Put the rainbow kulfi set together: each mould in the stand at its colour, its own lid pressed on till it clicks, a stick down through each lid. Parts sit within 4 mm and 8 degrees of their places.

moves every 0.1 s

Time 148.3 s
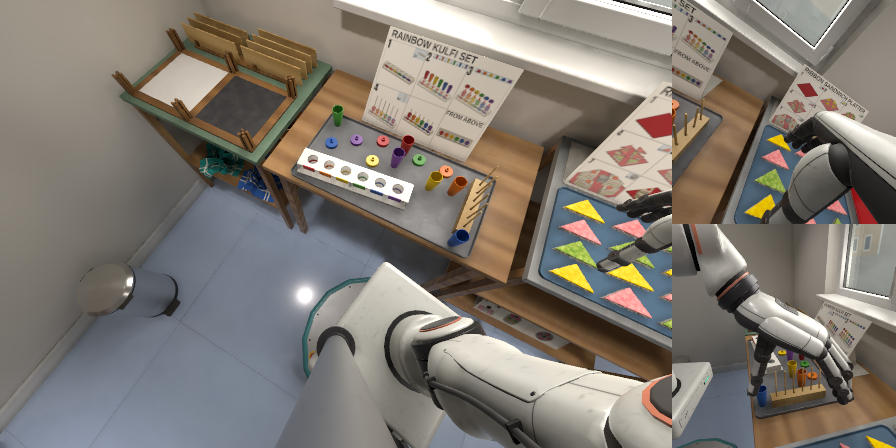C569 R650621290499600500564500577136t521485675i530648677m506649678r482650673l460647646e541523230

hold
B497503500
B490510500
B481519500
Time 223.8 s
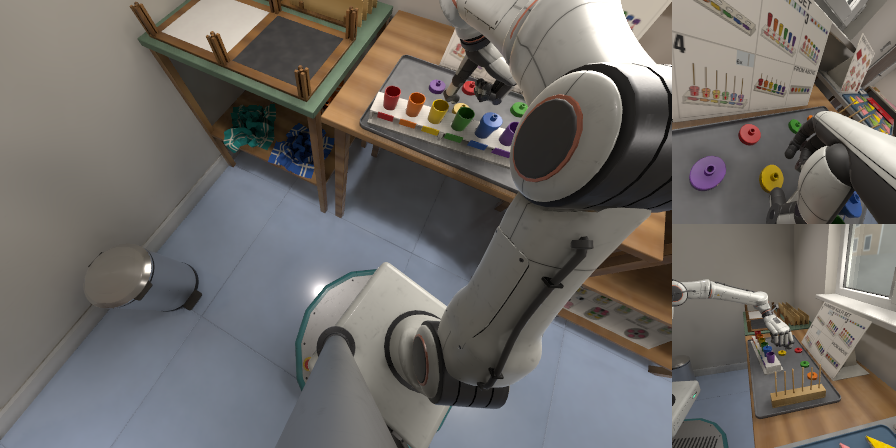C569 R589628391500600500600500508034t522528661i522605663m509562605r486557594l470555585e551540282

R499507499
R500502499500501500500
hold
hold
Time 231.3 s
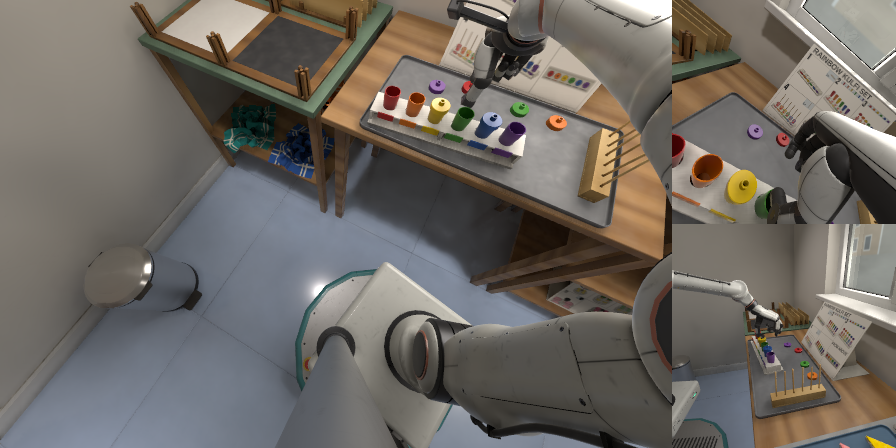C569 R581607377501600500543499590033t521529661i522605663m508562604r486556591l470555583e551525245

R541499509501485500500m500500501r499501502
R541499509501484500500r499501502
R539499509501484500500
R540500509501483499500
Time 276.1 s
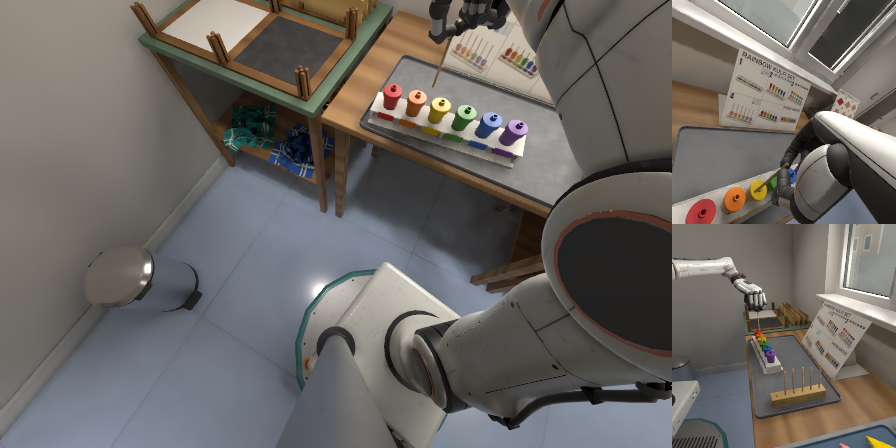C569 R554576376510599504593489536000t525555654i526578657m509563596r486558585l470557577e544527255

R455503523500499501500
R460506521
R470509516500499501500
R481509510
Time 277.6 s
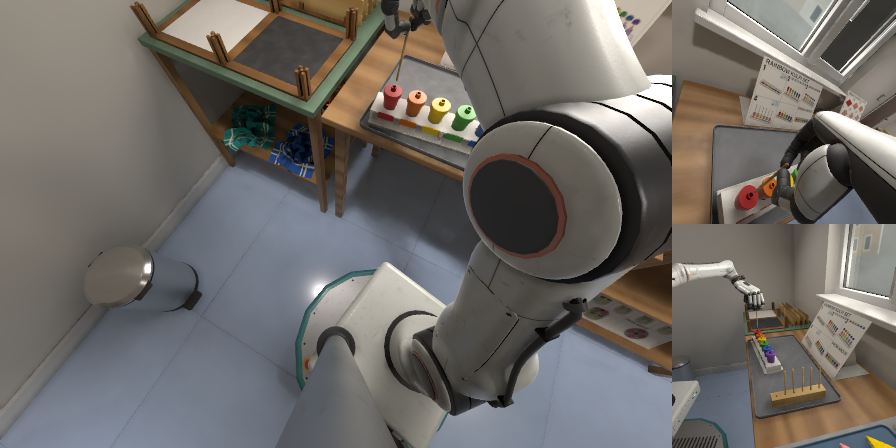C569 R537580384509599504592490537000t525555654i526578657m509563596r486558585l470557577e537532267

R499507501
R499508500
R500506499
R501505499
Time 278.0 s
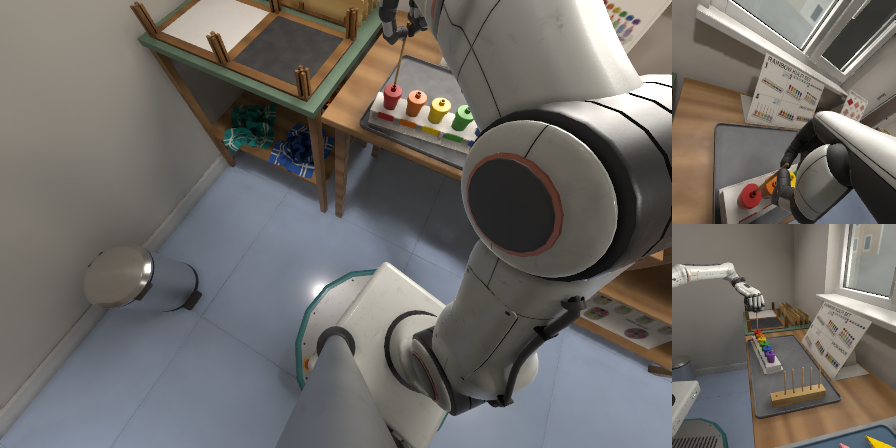C569 R537583385509599504592490537000t525555654i526578657m509563596r486558585l470557577e536532268

R501505499
hold
hold
hold
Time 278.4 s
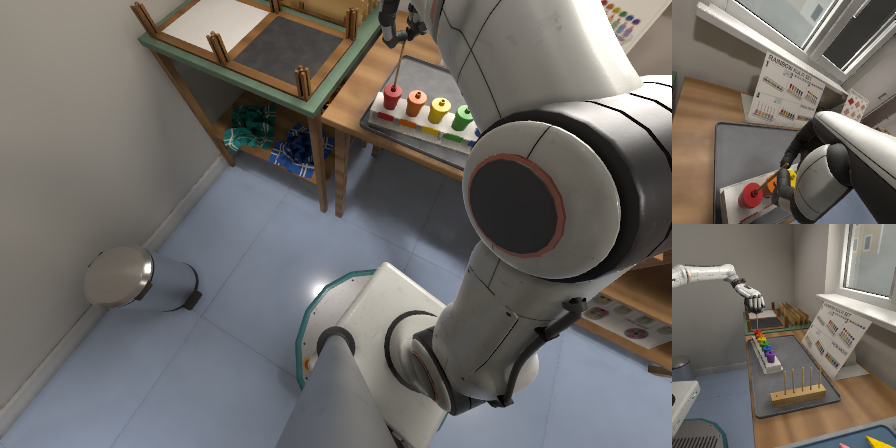C569 R537585385509599504592490537000t525555654i526578657m509563596r486558585l470557577e536532267

hold
R500505499
R500511497
R500518496502500500500
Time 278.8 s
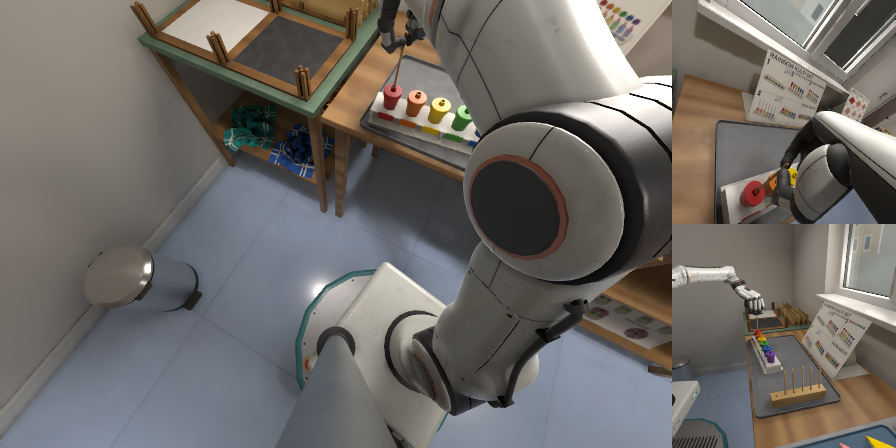C569 R537588384509599504592490537000t525555654i526578657m509563596r486558585l470557577e537532267

R500522495503500501500
R500525495503500501500
R500526496503500500500
R500523497503500500500
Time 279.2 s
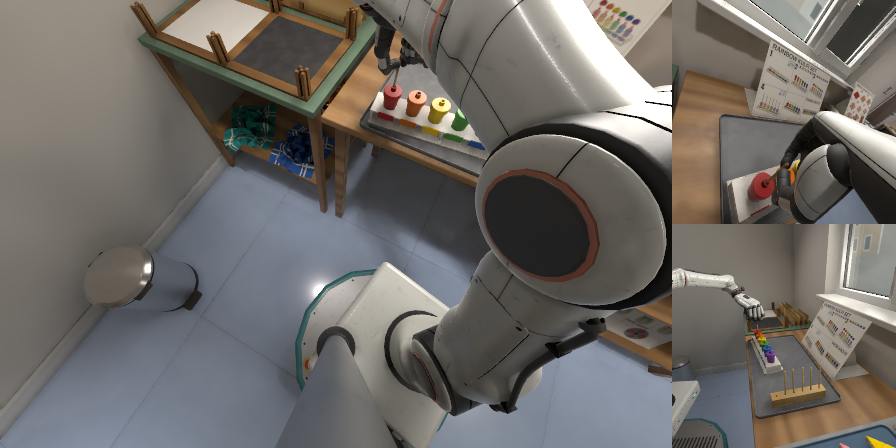C569 R537600383509599509592488537000t525555654i526578657m509563596r486558585l470557577e537530264

R501518498
R501512499
R500508499
R500504499
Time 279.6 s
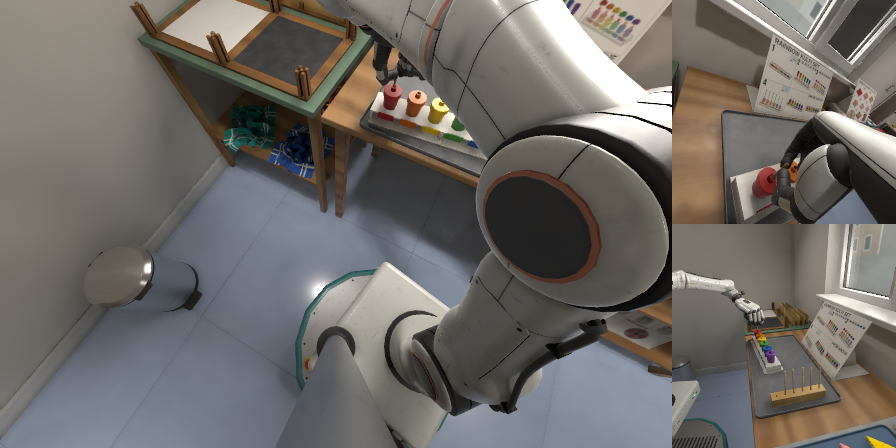C569 R537605383509599510592488537000t525555654i526578657m509563596r486558585l470557577e537530264

hold
hold
hold
Rt500501500
Rt500500501i500499500
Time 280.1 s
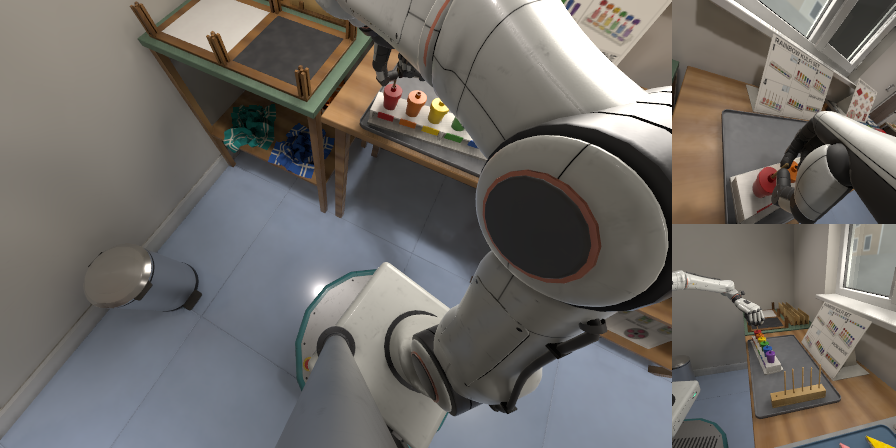C569 R537605383509599510592488537000t525555654i526578657m509563596r486558585l470557577e537530264

Rt500499500i500501500
R501498499t500498500i500502500
R501488499t500498499i500503499
R502477498t500497500i499503500
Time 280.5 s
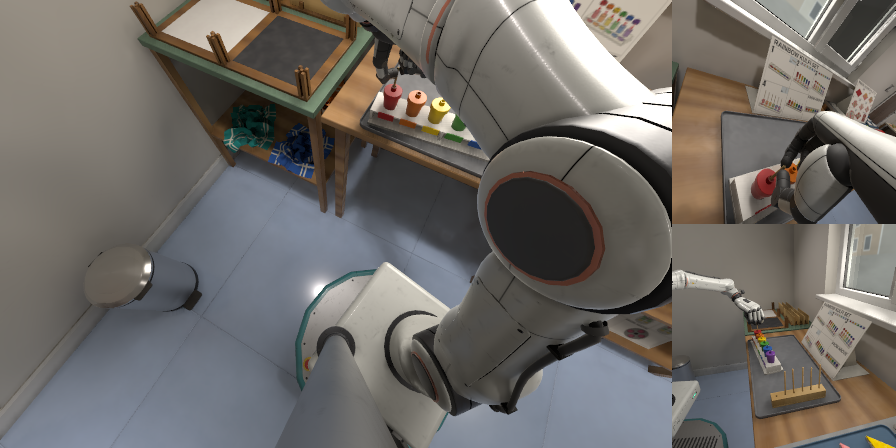C569 R537602383509599510592488537000t525553654i526581656m509563596r486558585l470557577e538530263

R507474496t500492500i499508500m500500503r500500503l500500502
R516477492l500499505
R530483486m500501505l500499506
R542488481t500498500m500500503r500500503l501499504
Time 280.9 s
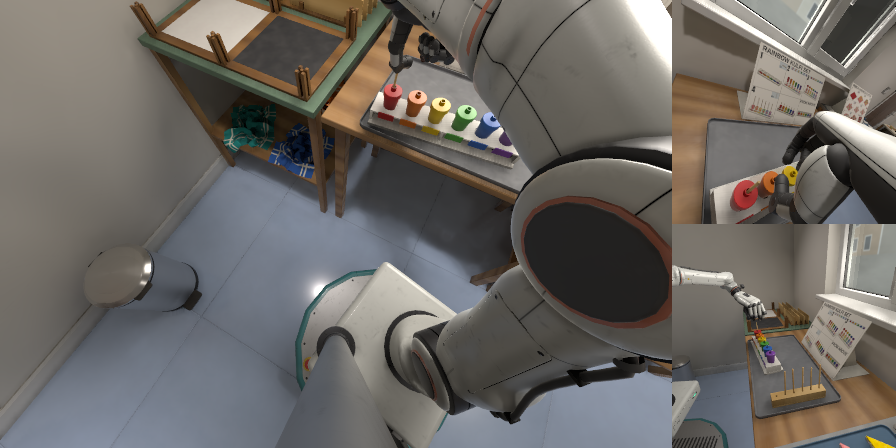C569 R546593379509599510592488537009t525546654i525588657m509563600r486558589l469556583e541528258

R547492478499501500500m500500503
R548494477m500500503r499500503l501500501
R549496477m500500503r499500503l500500501
R549498477500501499500
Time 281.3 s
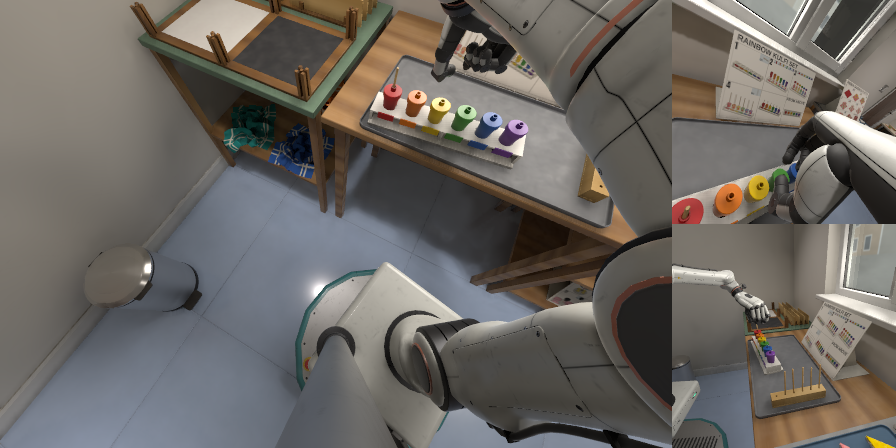C569 R564591371508599509592489537009t524545655i525588657m509563603r486558592l470556584e547525246

R548499478499502499500m500499502r500499502
R548499478499502499500
R549499477499502499500
R548499477
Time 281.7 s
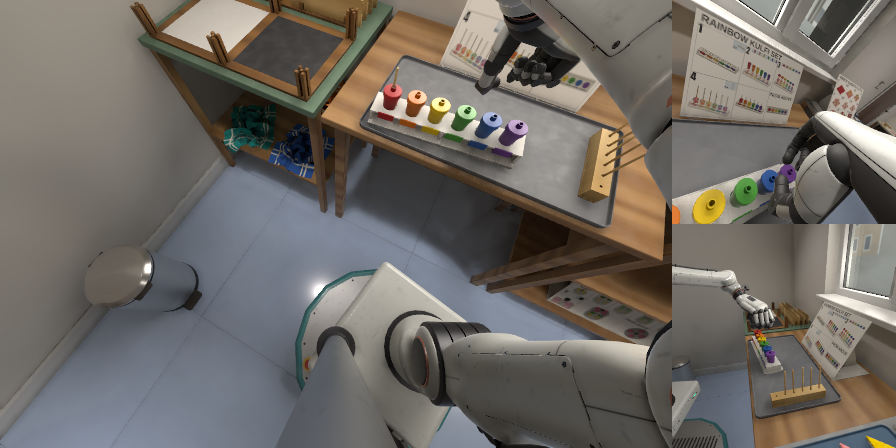C569 R588591360508599507593490535009t524545655i525588657m509562605r486557594l469556585e549524237

R549499477499502499500
R549499477
R549499477499502499500
R549499478
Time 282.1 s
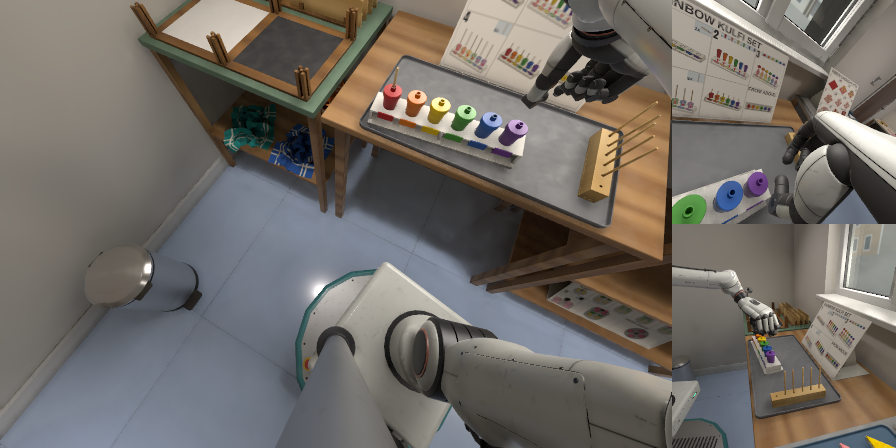C569 R606591352508600506594491533009t524545655i525588657m509562605r486557594l469556585e548524232

R549499478
R549499477499502498500
R549499477
R548500478
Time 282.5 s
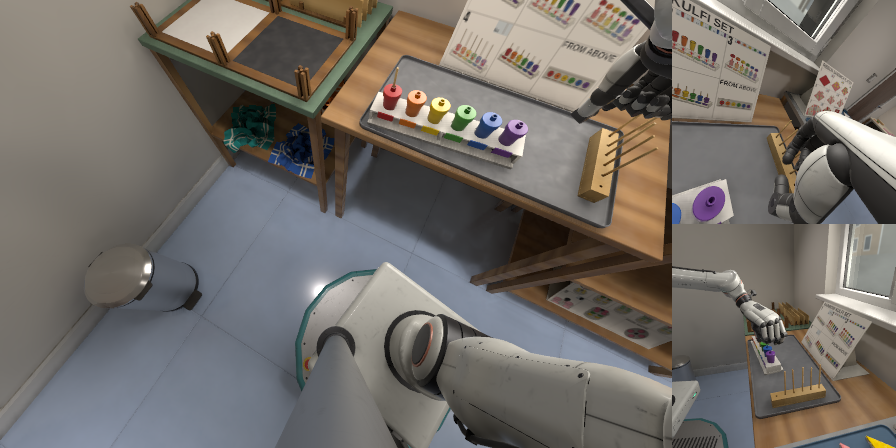C569 R630591341508600504594491532009t524545655i525588657m509562605r486557594l469556585e548524231

R550500478500502499500
R549500478
R548502478499501498500
R546503479499501498500
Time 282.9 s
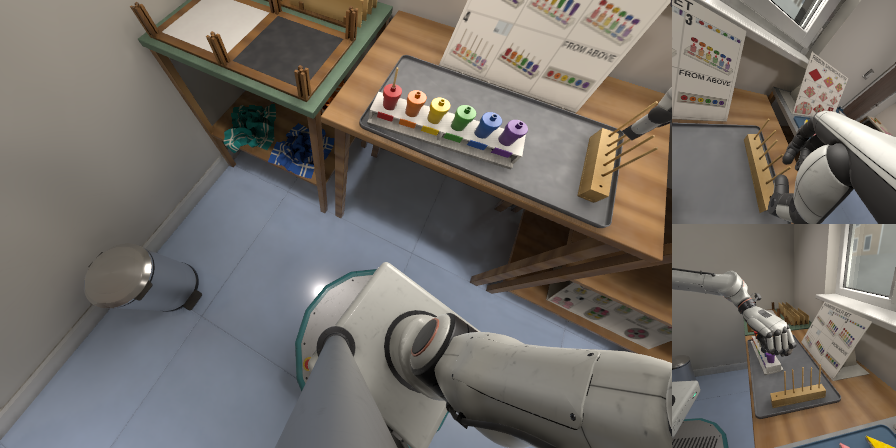C569 R650592332508600503595491531009t524545655i525588657m509562605r486557594l469556585e550524234

R537507483
R527509487
R515506493
R505502498500501499500
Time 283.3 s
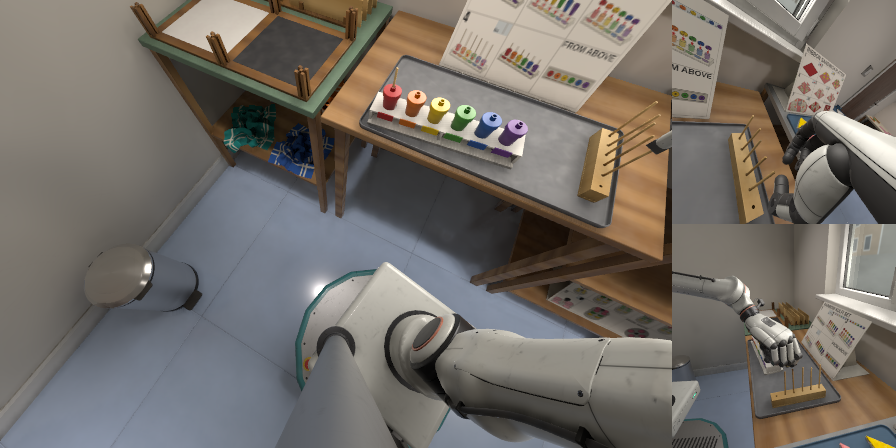C569 R660595327509600503595491530009t524545655i525588657m509562605r486557594l469556585e553524237

hold
hold
hold
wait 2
R499499500
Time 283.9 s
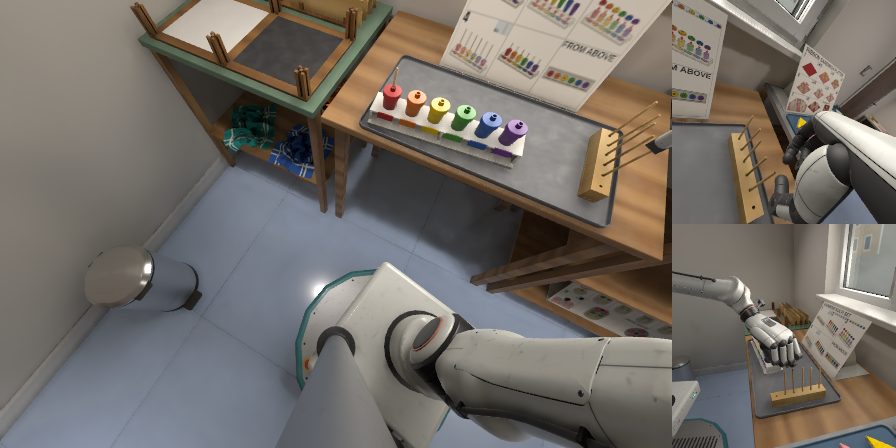C569 R660595327509600503595490530009t524545655i525588657m509562605r486557594l469556585e553524237

hold
hold
hold
R504506502
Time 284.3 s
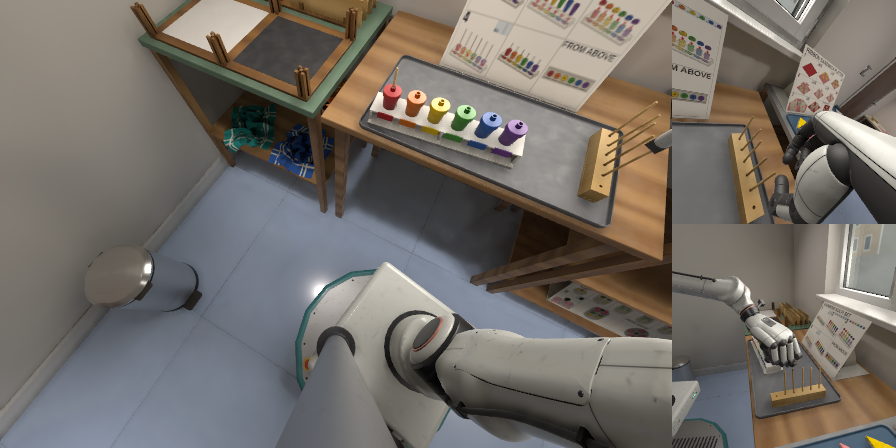C569 R660595328509600503595490530009t524545655i525588657m509562605r486557594l469556585e553524237

R507514504t500504499i500496499m500500499r500501499l501500499
R505518503t500502500i500498500m500500501r500501500l501500500
R501517500t500503499i500497499m499500500
R499515499t500507497i501493497m500500497r500500497l500501497
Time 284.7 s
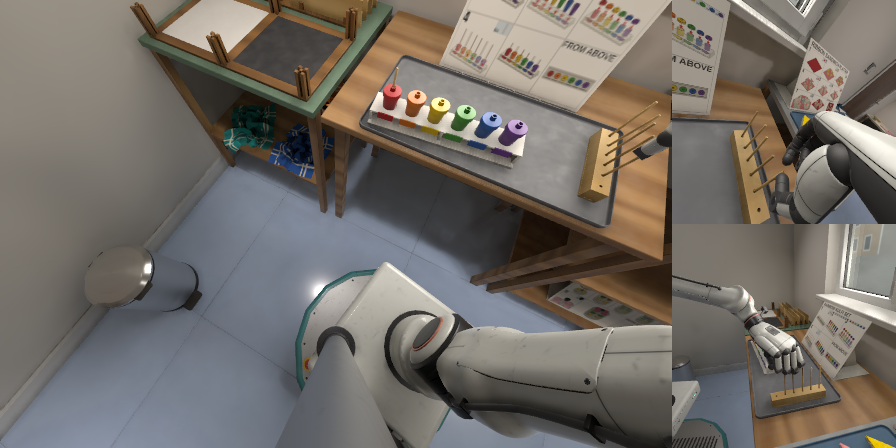C569 R662603329509600503595491530004t525548654i525585656m509561605r486557594l470556584e555524239

R499514499t500499500i500499500m500500501r500499500l500500501
R499510499t500502499i500496499m500500499r500500499l500500499
R500506499t500498502i500502502m500501503r500500502l500499502
Rt500501501i500498500m500501500r500501500l501500500
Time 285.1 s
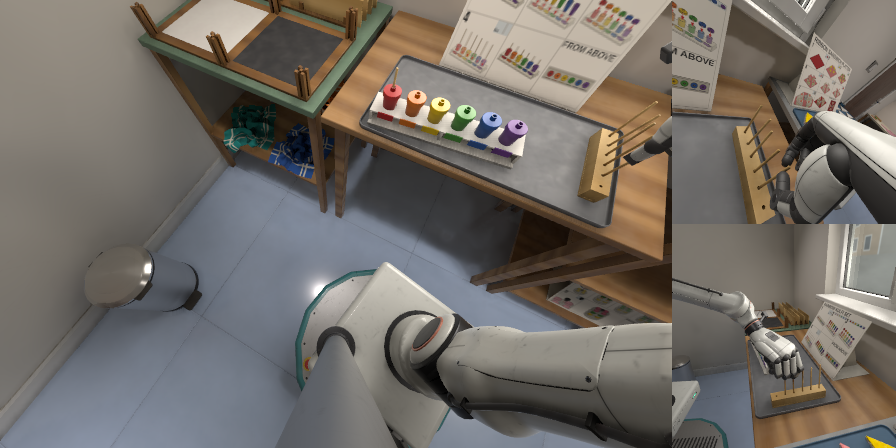C569 R662607329509600503595490530001t525550654i526583656m509562604r486557593l469555584e555524240

R500500499t500499501i500502501m500501502r500500501l501500501
Rt500499501
hold
Rt500503500i500497500
Rt500505500i500495500
Rt500505500i500495500
Rt500504500i501495500
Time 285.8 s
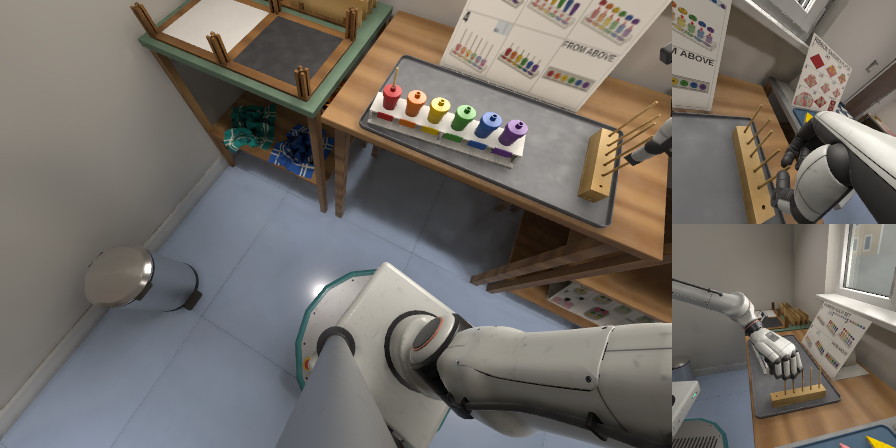C569 R662607329509600503595490530000t525553655i526580657m509562605r486557594l470556585e556524240

Rt500503500i501495500
Rt500499500i500499500
Rt500501498i500499498m500500498r500500499l500500499
Rm500499495r500500496l500500496
